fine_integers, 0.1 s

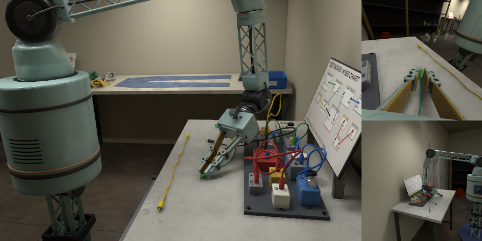R 60 -511 15, -67 51 -54, 60 80 0, 16. Base. Camera -886 -612 501, 93 18 -31, 17 -98 -5
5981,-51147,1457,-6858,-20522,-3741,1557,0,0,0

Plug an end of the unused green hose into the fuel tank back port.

5993,-51162,1464,-6854,-20534,-3741,2,4,-1,0
